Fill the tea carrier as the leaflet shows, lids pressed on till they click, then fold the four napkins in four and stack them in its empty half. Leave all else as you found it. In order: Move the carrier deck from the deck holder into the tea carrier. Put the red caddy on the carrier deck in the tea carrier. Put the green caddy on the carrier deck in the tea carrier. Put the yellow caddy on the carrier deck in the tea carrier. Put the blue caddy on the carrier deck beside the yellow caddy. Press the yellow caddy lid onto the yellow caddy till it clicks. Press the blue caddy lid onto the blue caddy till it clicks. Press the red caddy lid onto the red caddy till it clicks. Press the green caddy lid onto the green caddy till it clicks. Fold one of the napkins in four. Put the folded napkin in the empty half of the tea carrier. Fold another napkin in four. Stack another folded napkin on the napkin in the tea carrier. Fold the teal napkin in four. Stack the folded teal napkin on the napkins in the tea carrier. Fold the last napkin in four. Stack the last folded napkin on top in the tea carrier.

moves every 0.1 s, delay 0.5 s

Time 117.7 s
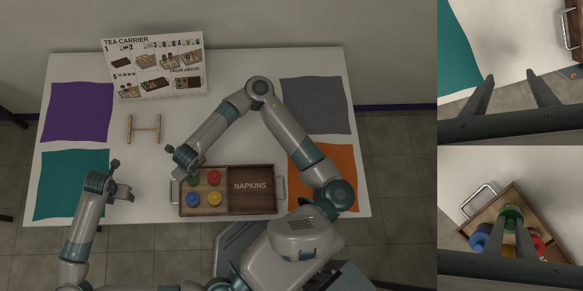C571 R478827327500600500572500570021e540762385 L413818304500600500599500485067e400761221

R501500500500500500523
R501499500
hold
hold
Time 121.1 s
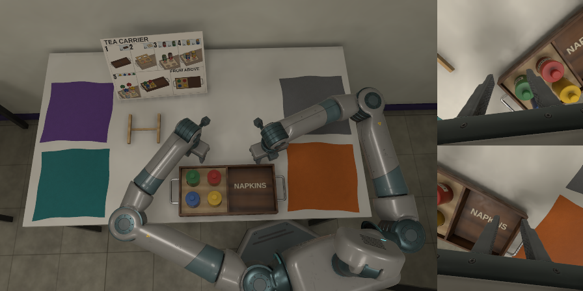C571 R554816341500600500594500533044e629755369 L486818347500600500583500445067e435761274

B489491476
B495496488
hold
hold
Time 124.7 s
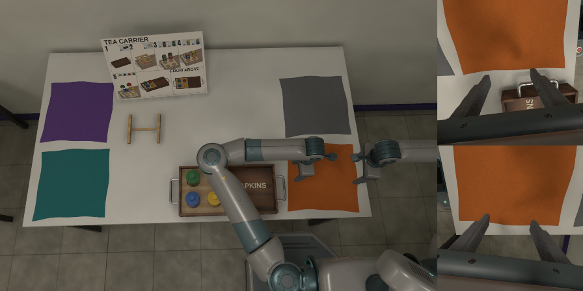C571 R645832331500600500510500599084e728772325 L585832334500600500502500400084e500767325

hold
hold
hold
hold
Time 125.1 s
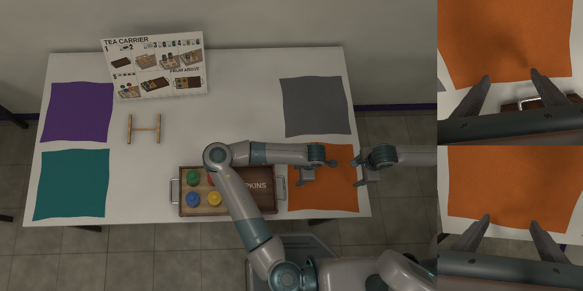C571 R648844331500600499503501600084e732779322 L588844332499600500498500400084e504773327

hold
R499499499
R498499499
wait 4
R500505499 L499505498
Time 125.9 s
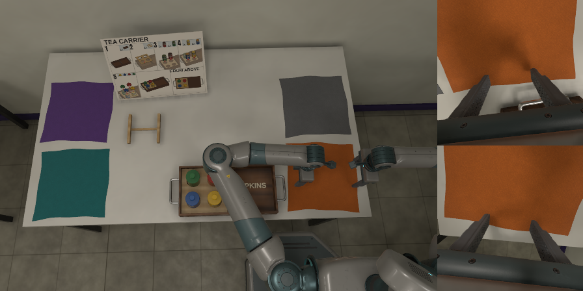C571 R648847331500600500503500600084e732781322 L588846332500600500498500400084e504776327

R501510498 L498510498
R501515498 L498515497
R501516497 L498516497
R501514498 L499514498
R501511498 L499511498
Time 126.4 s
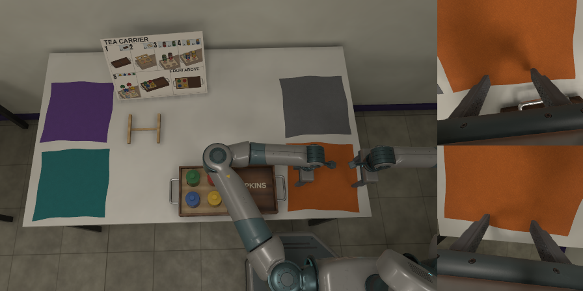C571 R648847331500600500503500600084e732781322 L588846332500600500498500400084e504776327

R501508499 L500508499
R500506499 L500507499
R500504499
hold
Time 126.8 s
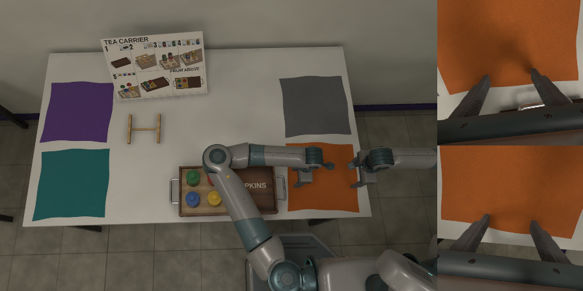C571 R648851331500600500503500600084e732784322 L587850332499600500498500400084e503778327

hold
R500502499500500500490 L499502499500500500490
R500501499 L499501499
hold
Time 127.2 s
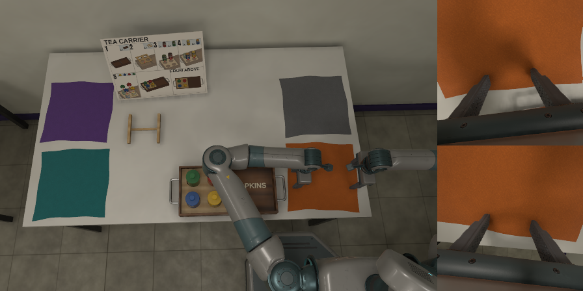C571 R648854331500600500503500600083e732786321 L587854332500600500498500400084e503780327

hold
R500501499500500500490 L500501499500500500490
R500501499500500500490
hold
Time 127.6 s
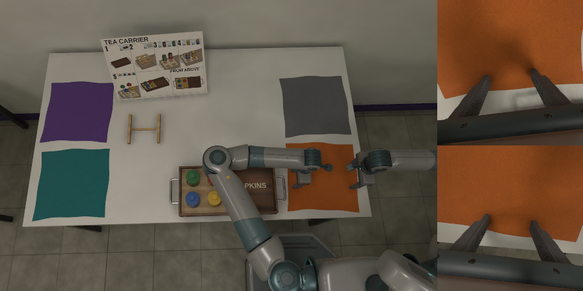C571 R648854331500600500503500600073e732786321 L587854332500600500498500400077e503781327

hold
R500501499500500500492 L500501499500500500490
L500501499500500500490
hold
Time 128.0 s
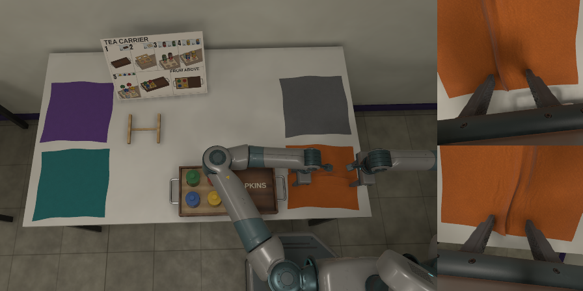C571 R648854331500600500503500600064e732786321 L587854332500600500498500400064e503781327

hold
R500501499500500500490 L500501499500500500492
hold
hold
hold
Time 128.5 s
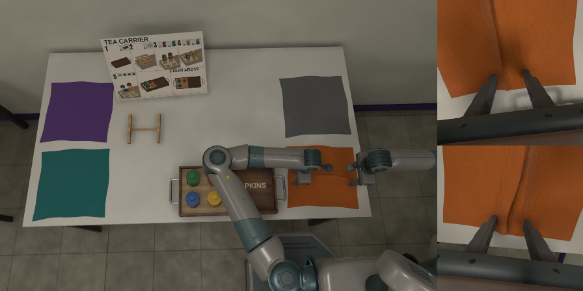C571 R648854331500600500503500600056e732786321 L587854332500600500498500400054e503781327

R500501499500500500490 L499501499500500500490
hold
hold
hold
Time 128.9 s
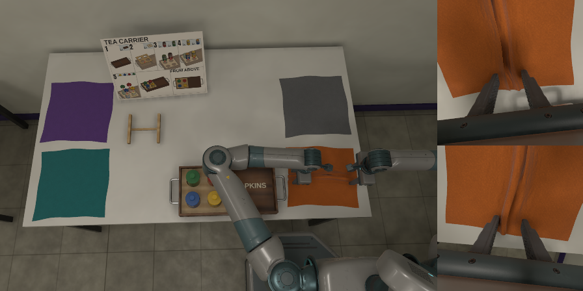C571 R648854331500600500503500600046e732786321 L587854332500600500498500400046e503781327

R500501499500500500492 L500501499500500500490
L500501499500500500490
hold
hold
R500501499500500500490 L500501499500500500491
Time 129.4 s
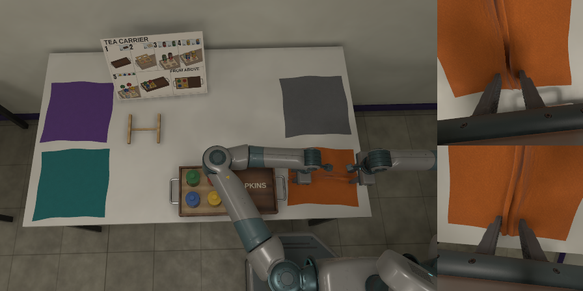C571 R648854331500600500503500600036e732786321 L587854332500600500498500400036e503781327

hold
hold
hold
R500501499500500500491 L499501499500500500491
hold
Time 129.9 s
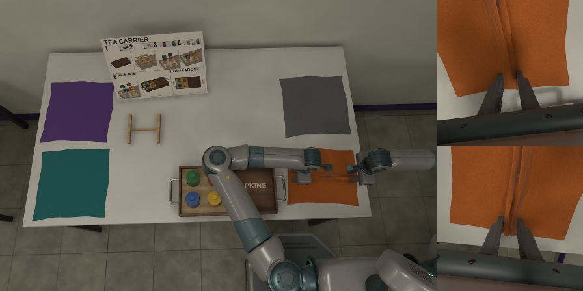C571 R648854331500600500503500600028e732786321 L587854332500600500498500400026e503781327

hold
hold
R500501499500500500495 L499501498500500500495
L499501498500500500495
hold
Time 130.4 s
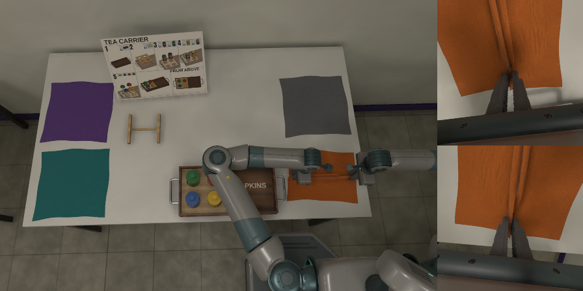C571 R648854331500600500503500600008e732786321 L587854332500600500498500400010e503781327

hold
hold
L499501499500500500490
hold
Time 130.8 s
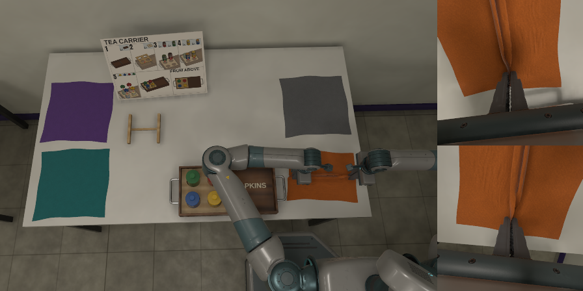C571 R648854331500600500503500600003e732786321 L587854332500600500498500400004e503781327

hold
hold
hold
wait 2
R500492499 L499492499
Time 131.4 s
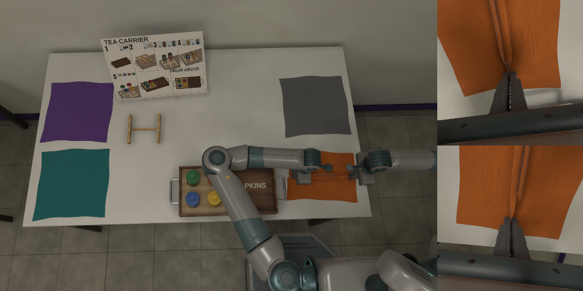C571 R648854331500600500503500600003e732786321 L587854332501600500498500400003e503781326

R500483499 L499483499
R500474499 L499475499
R500469499 L499470498
R500467499 L500468499
R500467499 L500468499
R500468499 L500467499
R500468499 L500467499
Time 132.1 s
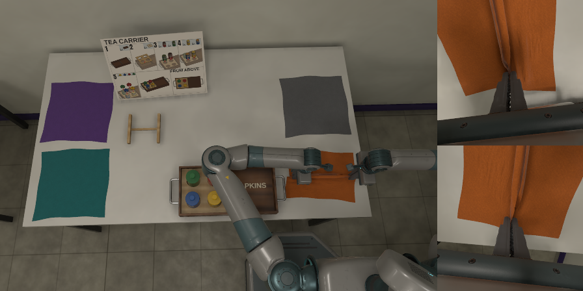C571 R648852331500600500503500600003e732785321 L587852332500600500498500400003e502780326

R500468499 L500467499
R500468499 L500468499
R500468499e498479501 L500469499e503479500
R500471499e499480501 L500471499e501480499
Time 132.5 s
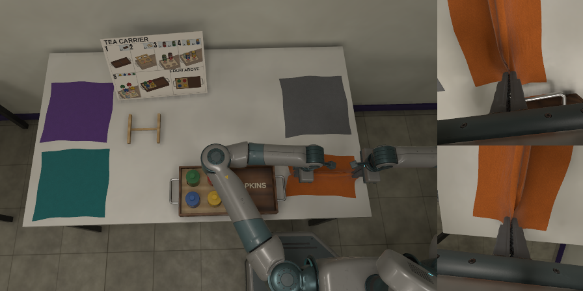C571 R648842331500600500503500600003e732779322 L587843332500600501498501400003e502774327

R500478499 L500479499
hold
hold
hold
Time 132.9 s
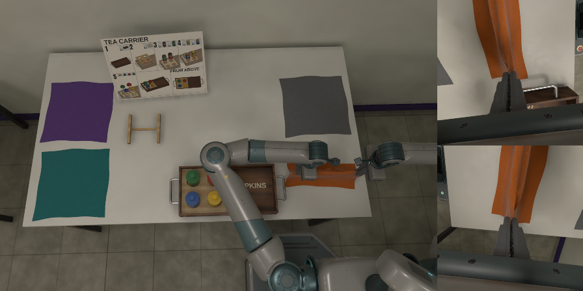C571 R648832331500600500503500600003e732773322 L587832332500600501498501400003e502767327

hold
hold
hold
hold
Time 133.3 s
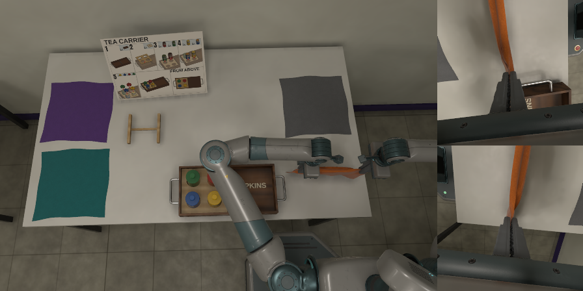C571 R648825331500600500503500600003e732767322 L587825332500600500498500400003e503762326

L501499499
hold
hold
hold
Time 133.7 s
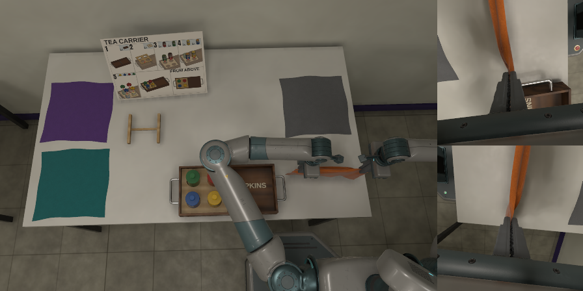C571 R648825331500600500503500600003e732767323 L587825332500600500498500400003e503762326

hold
hold
hold
hold
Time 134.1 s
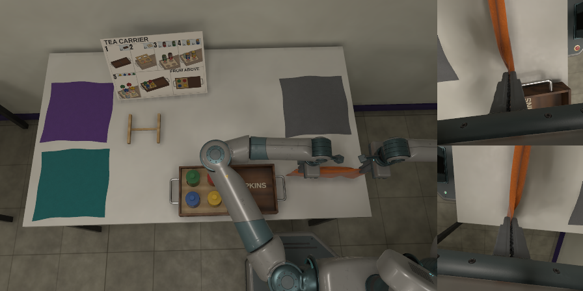C571 R648825331500600500503500600003e732767323 L587825332500600500498500400003e503762326

R500502505498500500500 L499502505497500500500
R500505512495500500500 L500505512495500500500
R500509518492500500500 L500509518492500501500
R500512521491500500500 L500512522491500501500
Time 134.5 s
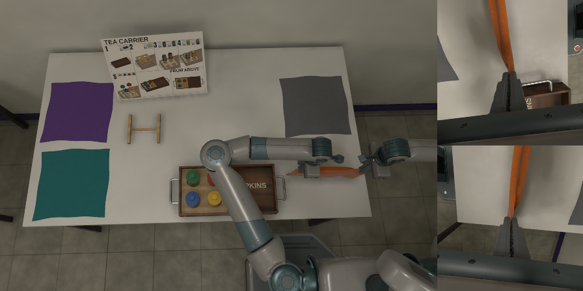C571 R648825331500600500503500600003e732767323 L587825332500600500498500400003e503762326

R500514522490500500500 L500514522490500500500
R500515521489500501500 L500516521489500500500
R500517520488500501500 L500517520488500500500
R500517520488500500500 L500518519488500500500
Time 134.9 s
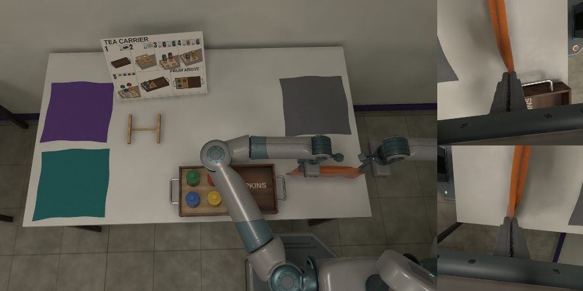C571 R648825332500600498503502600003e732768323 L587825333500600498498498400003e503763327

R500518519488500500500 L500518519488500500500
R500518519488500500500 L501518519488500500500
R500518519488500500500 L500518519487500500500
R500518519487500500500 L500518519487500500500
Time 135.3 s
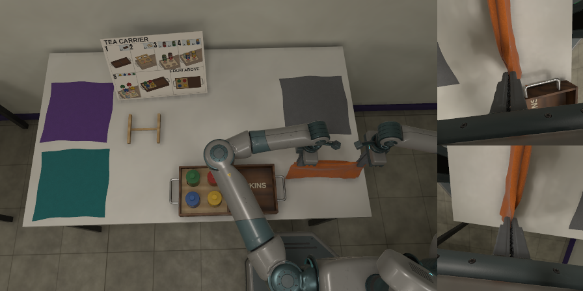C571 R648830339500599486503514599003e729772324 L587830340500599486498486401003e506767328

R500518519486500500500e474507512 L500518519486500500500
R500518518486500501500e474501512 L500518518486500501500
R500518518486500500500e469503513 L500518518486500501500
R501517519486500500500e466503513 L501518518486500501500e538510510
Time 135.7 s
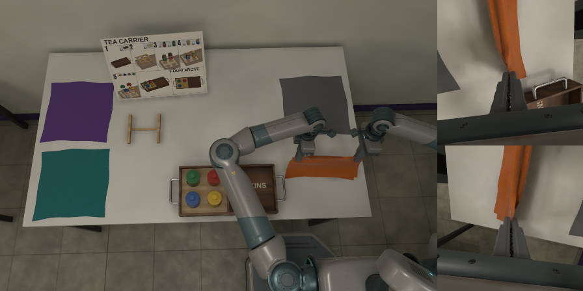C571 R648836346499596472502528596003e725777327 L588836347499596472498472404003e510773331

R500517519487500500500e461504514 L501517519486500500500e542505511
R500517519487500500500e458507513 L500517519487500500500e546503511
R500516518489500500500e457507512 L500516518489500500500e547504510
R500514515490500500500e458506511 L500513516491500500500e546507507
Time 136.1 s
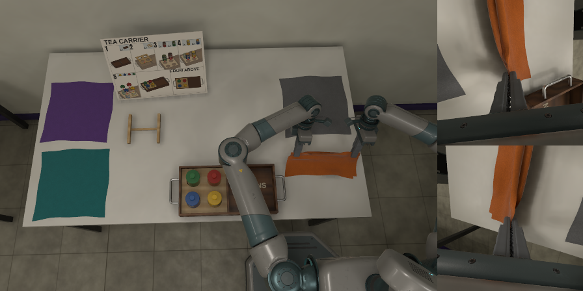C571 R648842352499590457502543590003e718780330 L588842353499590457498457410003e518778333

R500509510e469503508 L500509510494500500500
hold
hold
hold
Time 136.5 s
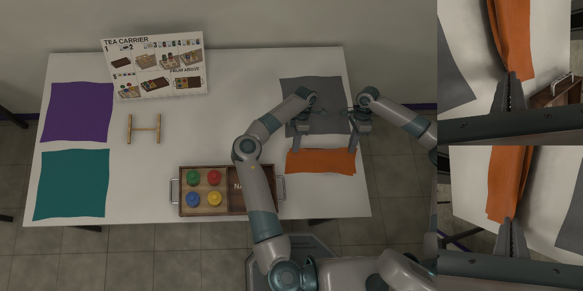C571 R649848359498582443502557582003e707781334 L588848360499582443498443418003e531781337

hold
hold
R500498498500500500510 L499498498500500500510
R500496496500500500517 L499496496500500500517
